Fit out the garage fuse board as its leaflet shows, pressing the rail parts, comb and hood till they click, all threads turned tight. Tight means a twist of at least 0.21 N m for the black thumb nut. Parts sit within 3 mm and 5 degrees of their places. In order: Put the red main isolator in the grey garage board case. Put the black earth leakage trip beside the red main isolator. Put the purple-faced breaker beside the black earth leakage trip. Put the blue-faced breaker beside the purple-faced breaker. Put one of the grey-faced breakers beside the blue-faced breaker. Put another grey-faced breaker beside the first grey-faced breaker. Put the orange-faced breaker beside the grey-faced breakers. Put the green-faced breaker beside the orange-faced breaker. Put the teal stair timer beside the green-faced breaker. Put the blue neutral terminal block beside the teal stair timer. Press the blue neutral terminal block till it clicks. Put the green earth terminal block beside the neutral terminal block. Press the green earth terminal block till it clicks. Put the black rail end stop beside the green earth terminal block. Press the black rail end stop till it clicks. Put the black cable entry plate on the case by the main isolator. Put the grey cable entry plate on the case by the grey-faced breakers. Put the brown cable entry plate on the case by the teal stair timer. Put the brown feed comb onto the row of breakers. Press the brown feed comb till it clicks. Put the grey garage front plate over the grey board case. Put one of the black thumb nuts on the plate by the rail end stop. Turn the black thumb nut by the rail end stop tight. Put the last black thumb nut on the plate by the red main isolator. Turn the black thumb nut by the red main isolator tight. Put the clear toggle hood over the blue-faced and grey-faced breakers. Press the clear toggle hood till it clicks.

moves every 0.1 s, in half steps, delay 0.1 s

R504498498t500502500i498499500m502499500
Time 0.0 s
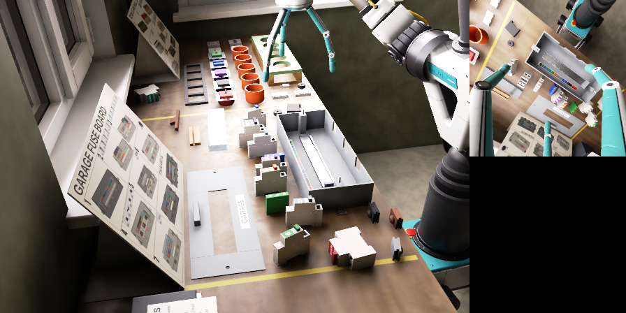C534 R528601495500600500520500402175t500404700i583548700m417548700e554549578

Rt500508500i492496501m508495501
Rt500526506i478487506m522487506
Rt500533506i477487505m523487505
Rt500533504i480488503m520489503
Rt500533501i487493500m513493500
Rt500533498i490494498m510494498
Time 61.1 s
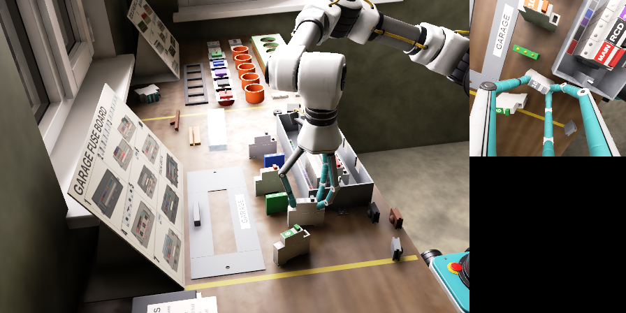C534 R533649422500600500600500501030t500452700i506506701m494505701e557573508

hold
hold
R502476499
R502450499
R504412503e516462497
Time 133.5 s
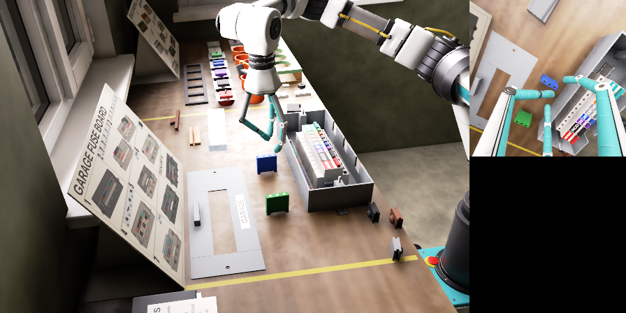C534 R508641473501600500599499516055t500514684i538522700m461522699e549575552

R505502493501442502500t500508496
R505502493500420500500t500507497e495510498
R506502490500408500500t500506497
R506502490500404500500t500506497
R508502489500402500500t500506497
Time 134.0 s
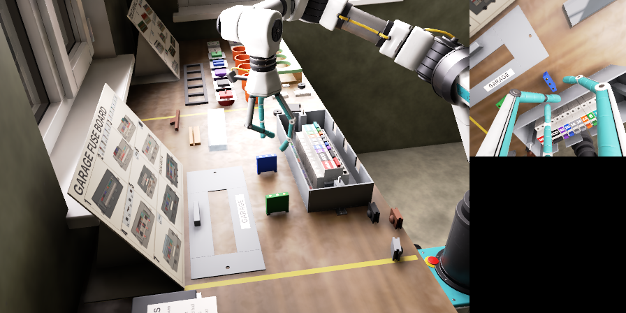C534 R509642471500600500578500562063t500524679i538522700m461522699e548576551

R506504490500402500500t500506497
R506506490498404501500t500506497
R506508490500408500500t500506497
R505508493500420500500t500506497e495514498
R505510493500436500500t500506497
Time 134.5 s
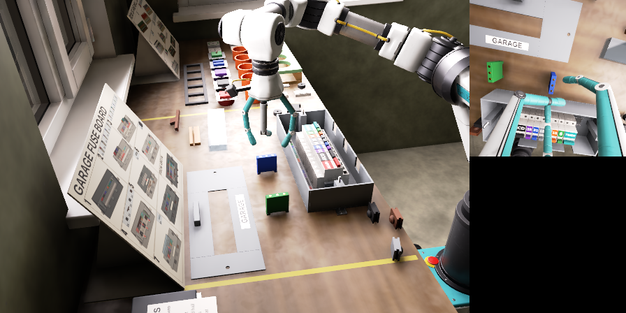C534 R510644470500600500516500599069t500534674i538522700m461522699e546581551

R504510494498454501500
R505512496500468500500
R503510496500482500500
R504506498
R504502498
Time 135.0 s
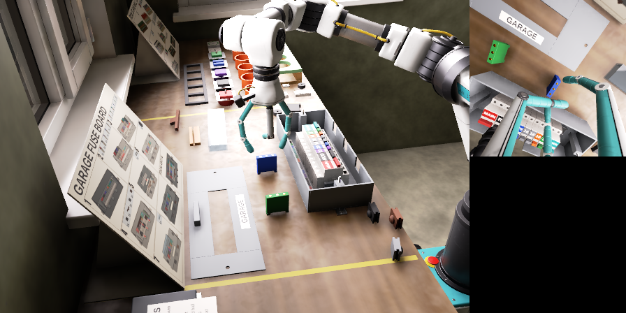C534 R510647469500600500486500599073t500539671i538522700m461522699e546583550

hold
hold
hold
R502510499501500502500
R499522498
R501530497
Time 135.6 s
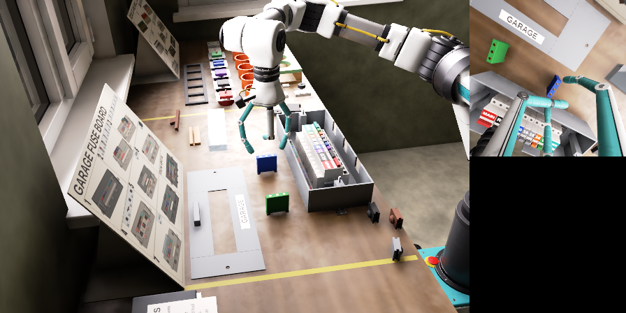C534 R510647469500600500486500599073t500539671i538522700m461522699e545583550

R501526497
R502516499
hold
hold
hold
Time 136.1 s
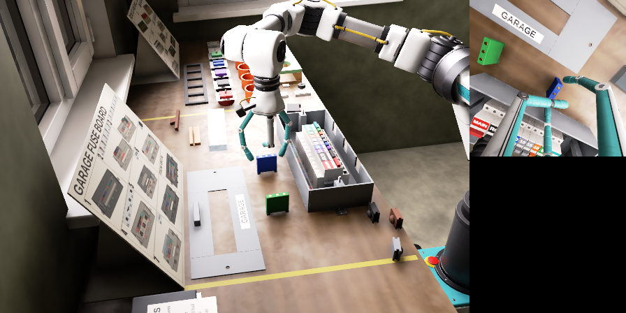C534 R510653469500600500486500599073t500539671i538522700m461522699e545586551

Ri491495499m507496500
hold
Ri492495500m507496501
Ri494496500m507497500
Ri494496500m507497500
Ri492496500m508497500
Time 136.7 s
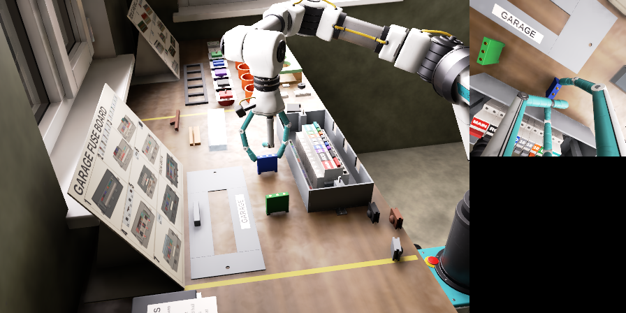C534 R510653469500600500486500599060t500539671i530516700m468517700e545586551

Ri491497499m509497499
Ri489498498m511498498
Ri487499498m513499498
Ri486500498m513500498
hold
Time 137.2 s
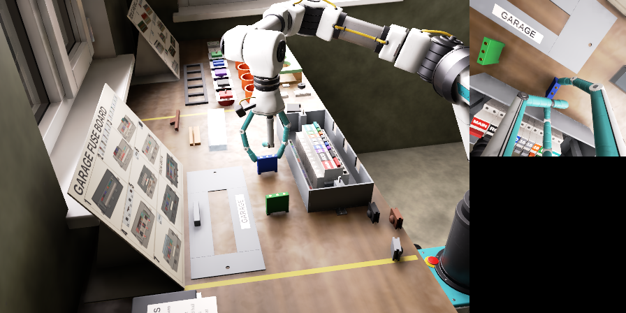C534 R510652469500600500486500599059t500539671i529515700m469516700e545586551

hold
R504480498
R504458500
R512424506
R521402516
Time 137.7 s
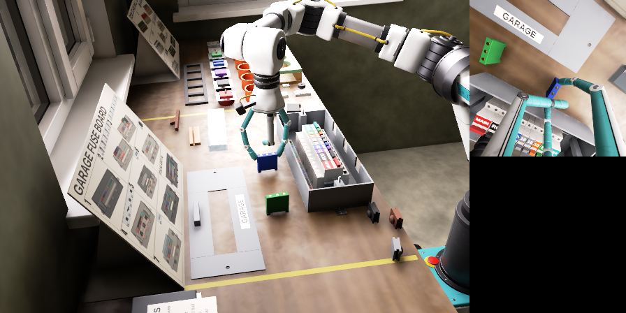C534 R510650469500600500486500599059t500539671i529516701m469518700e545585551

R540398536500502500500e530456530
R557410555
R573436569502502499500
R582460578502502499500
R585482585
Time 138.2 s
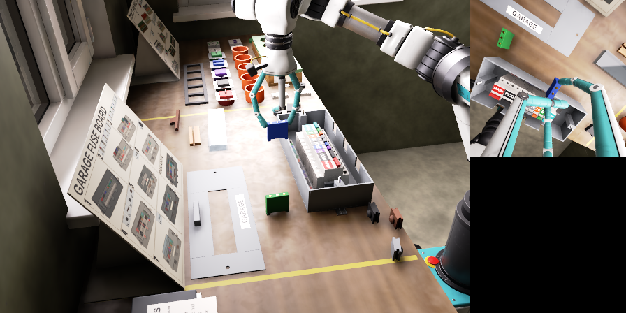C534 R519631478499600500487500599059t500539671i529516701m469518700e552576559

R588492586500502500500
R586504581
R576518570502502499500e557528572
R554540543e537528553
R531560518e519528531
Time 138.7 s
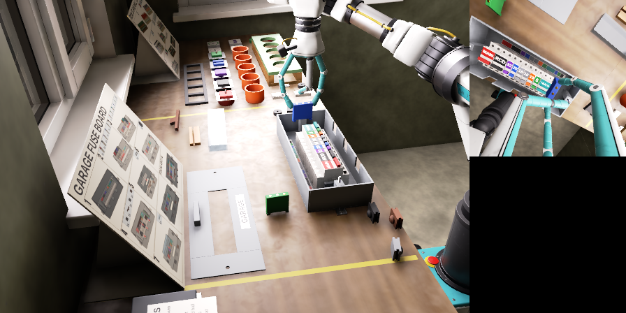C534 R537630497499600500489500599059t500539671i529516701m469518700e565580578

R514568498
R505562493
R503546492
R501532493
R502518495
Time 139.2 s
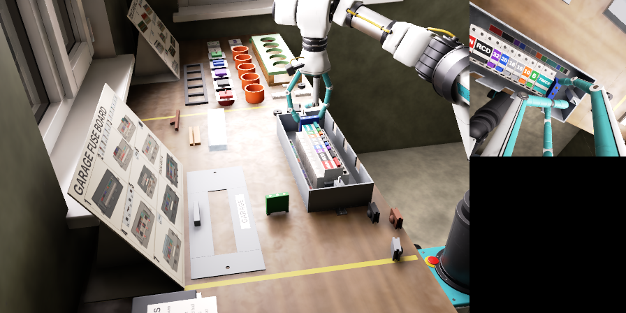C534 R541643499499600501489499599059t500539671i529516701m469518700e567586582

R503508496
hold
hold
hold
R501506497497502499500
R501514497
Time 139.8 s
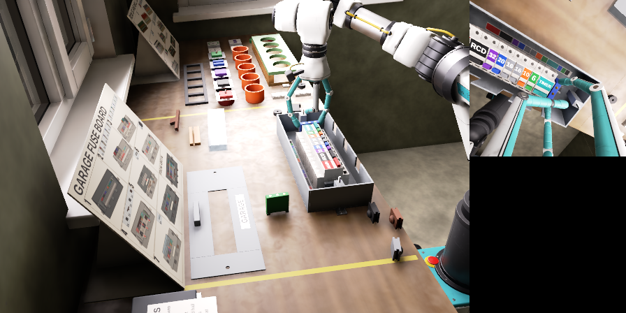C534 R541646498499600500489500599059t500539671i529516701m469518700e566587582

R501520497497502499500
R501520497
R503514496
R503510496
hold
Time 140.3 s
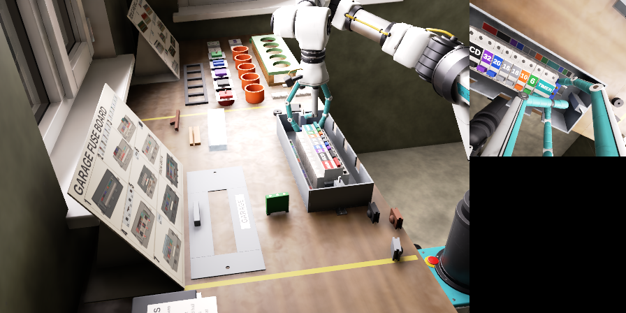C534 R541650498500600499490501600059t500539671i529516701m469518700e566589583

R502502499
hold
hold
hold
Ri507504500m493504500
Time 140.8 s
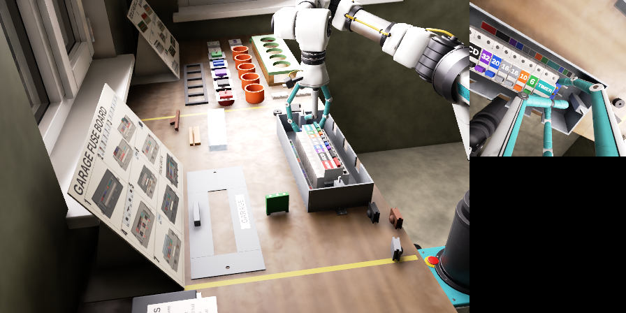C534 R541651498500600499490501599059t500539671i529516700m469518700e566589583

Ri508504500m492505500
Ri508505500m491505500
Ri503502500m497502500
Ri499500500m501499500
Ri498499499
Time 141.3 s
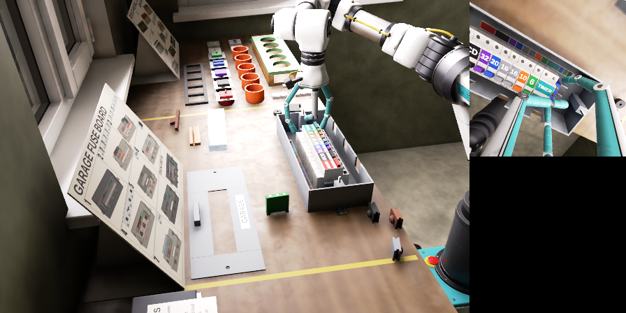C534 R541651498500600499490501599072t500539671i537521700m461523700e566590583

Rm502499499
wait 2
R501486497
R502476499
R504472503
R505478506502498499500
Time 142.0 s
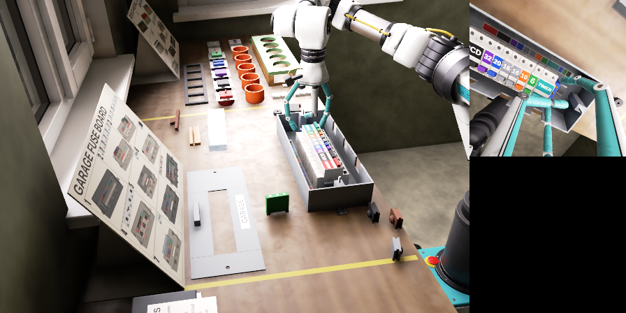C534 R541649498500600499490501599068t500539671i535520699m463521699e566589583

R505486506
hold
R502496499
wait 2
Ri493496500m507496500
hold
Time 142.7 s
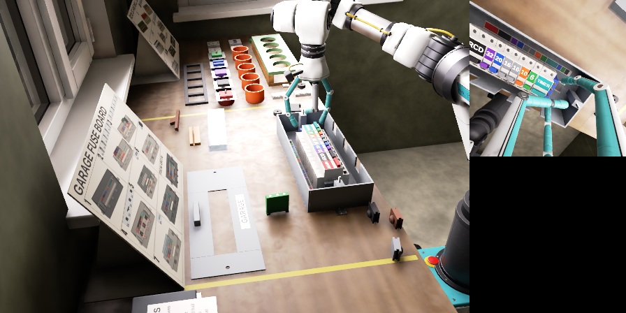C534 R541647500501600500489501599068t500539671i535520699m463521699e567588583

Ri493496500m507496500
Ri493496500m506496500
Ri493496500m506496500
Rm506496500
Rm505497500
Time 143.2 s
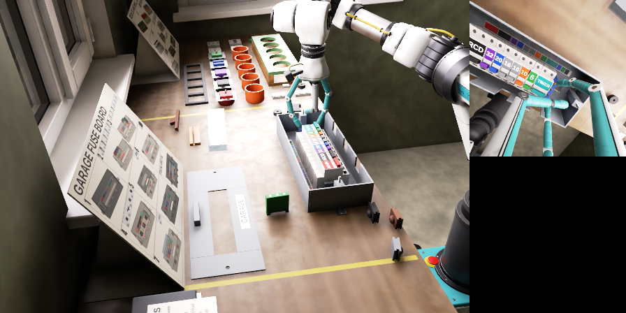C534 R541647500501600500489501599052t500539671i523513700m474515699e567588583

hold
hold
hold
R503502496
R502508495
R502514495
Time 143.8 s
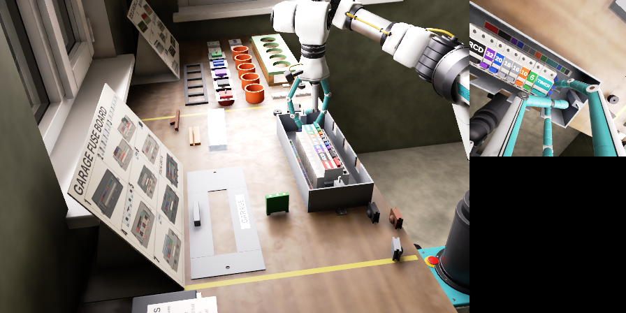C534 R541647499501600500489501599046t500539671i521512700m479512699e567588583

R503518496e504502505
R502526499m501500501e505506506
R502534499e503514507
R501538497
R501540497
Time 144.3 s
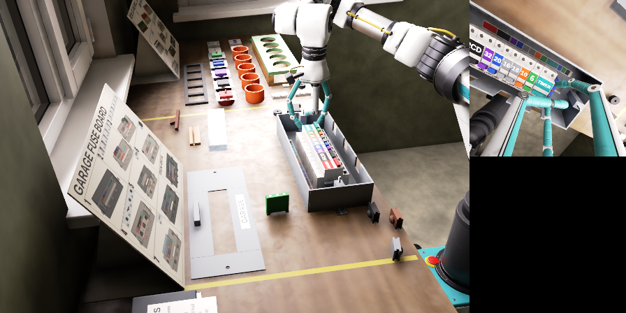C534 R542648499500600500489500599047t500539671i521513698m478512698e567588583

hold
hold
hold
R500526500
R500514500
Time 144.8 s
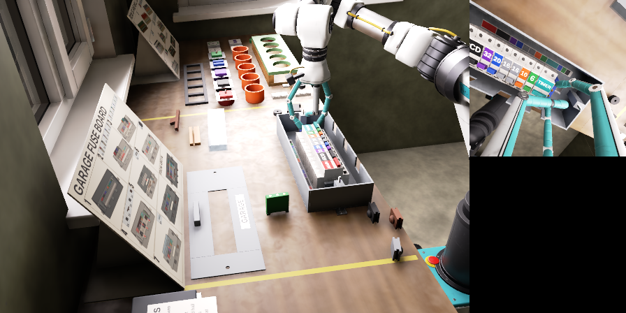C534 R542648499500600501489499599047t500539671i522513697m479512697e566588583

R500502500
R502492499
R504488498
R504486498
hold
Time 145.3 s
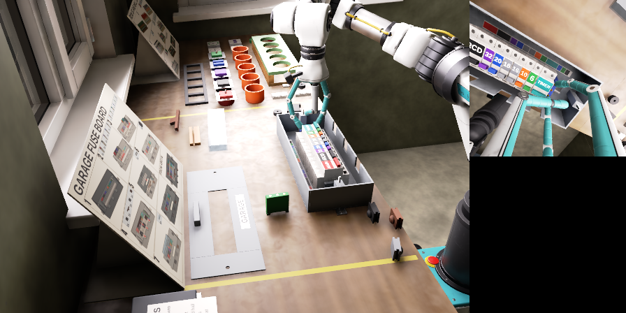C534 R541647499501600500489500599046t500539671i521512700m479512700e567588583

hold
hold
hold
R503478496
R501462493
R493454477
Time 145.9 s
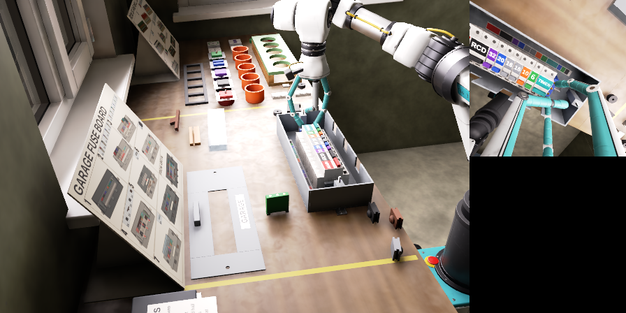C534 R541643499500600499489501599046t500539671i521512700m479512700e567586582

R484462457
R471476425501498502500e452472437
R463488400e440470416
R458496385e436472404
R456498381500498500500
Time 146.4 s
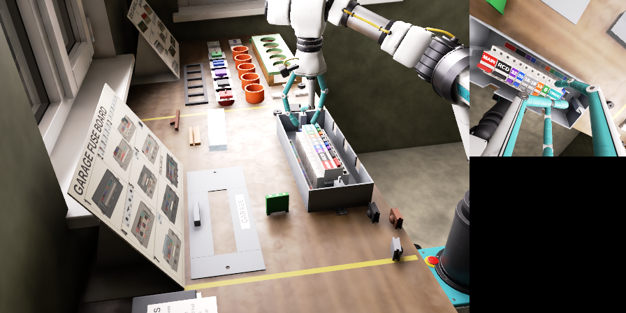C534 R536638485500600500488500599046t500539671i521512700m479512700e559581572

R454498382
R455498384498498501500
R455500384498498501500
R457500383499496503500
R456498381e468494387
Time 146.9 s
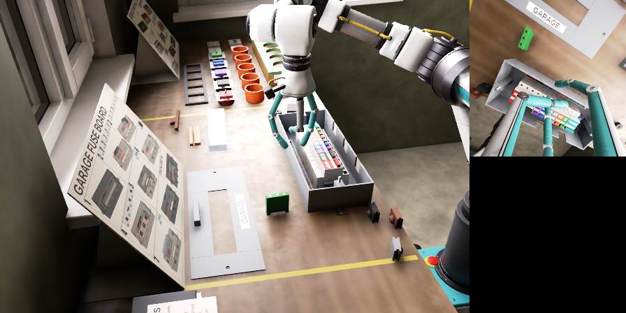C534 R525638459501600500487500599046t500539671i521512700m479512700e546577547

R457500383e474496386
R457504388498498501500e480500390
R460512397e482514398
R467524418e486520420
R479534443
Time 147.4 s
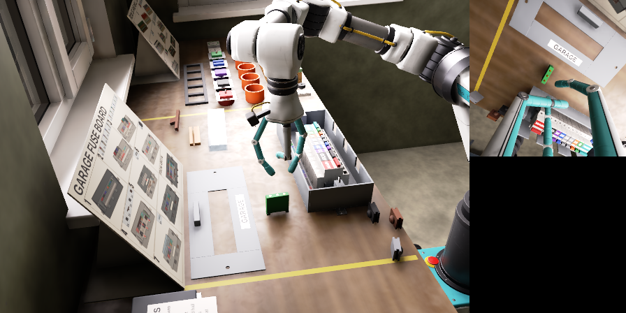C534 R516640434501600500485500599046t500539671i521512700m479512700e541576521

R490534469
R497526484
R501516493
R503510496
hold
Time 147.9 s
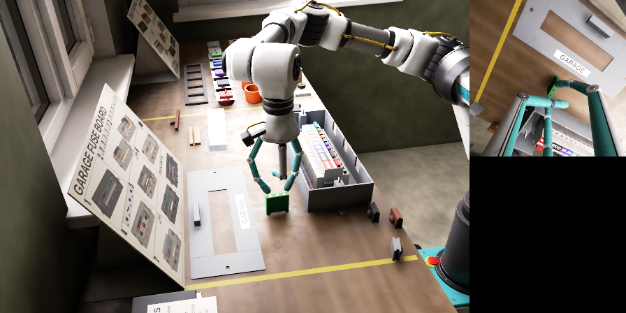C534 R513646428500600500485500599046t500539671i521512700m479512700e539580514

hold
hold
Ri507504500m494503500
Rm493504500
Ri508504500m493504500
Ri508504500m493504500
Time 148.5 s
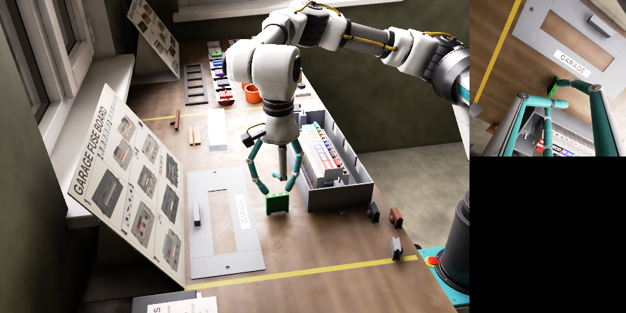C534 R513647428500600499485501599055t500539671i527516700m473515700e539580514

Ri508505500m493504500
Ri508505500m493504500
Rm493504500
hold
hold
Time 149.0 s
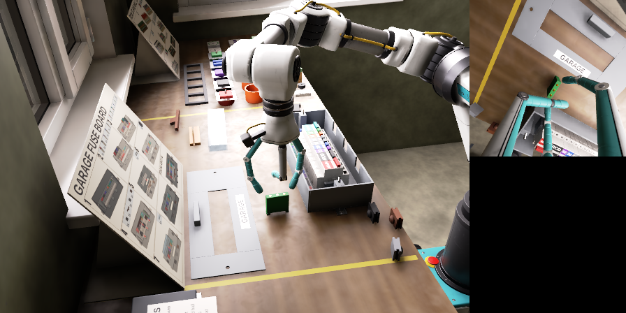C534 R513647428500600499485501599070t500539671i537522700m464521700e539580514

hold
R504512500501498502500
R504524500503496501500
R504532500
R504528500
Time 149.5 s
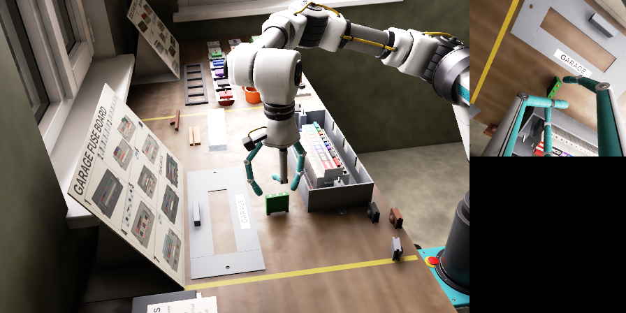C534 R513650429500600500484500599072t500539671i538522700m462522700e539582514

R504518500
hold
hold
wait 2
Ri492496500m509495500
hold
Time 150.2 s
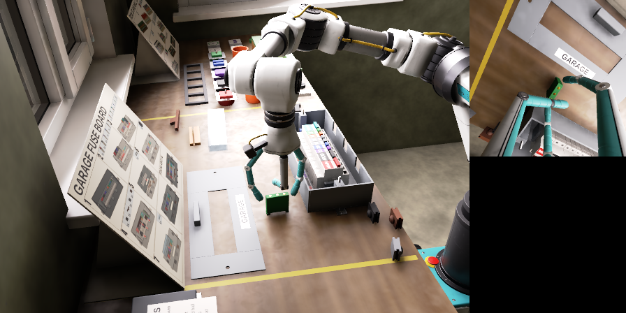C534 R514653429500600500483500599072t500539671i538522700m462522700e538583514

Ri492496500m508495500
Ri493496500m507496500
Ri492495500m509495499
Ri491495499m511496498
Ri489496498m512497498
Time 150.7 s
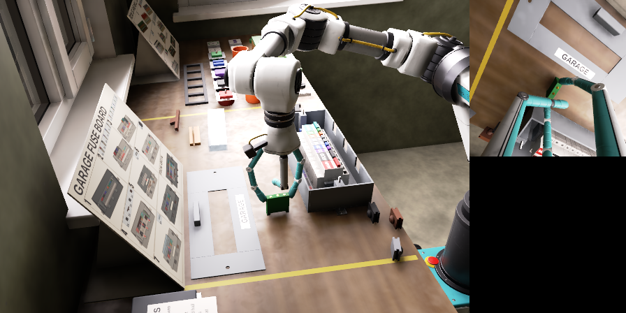C534 R514653429500600500483500599059t500539671i531516700m470515700e538583514

Ri488498498m513499498
Ri486500498m514501498
Ri486501498
hold
hold
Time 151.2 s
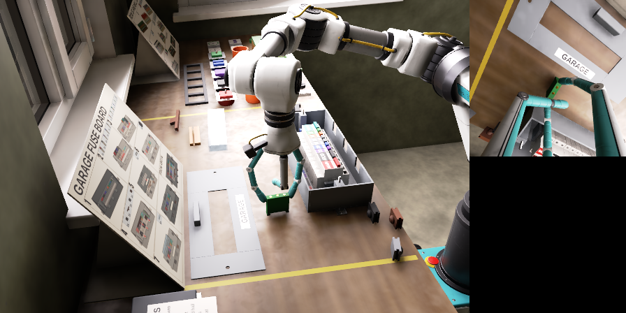C534 R514653429500600500483500599059t500539671i531517700m471517700e538583514

R501482497
R501462497
R502430499
R504406498
R504396498
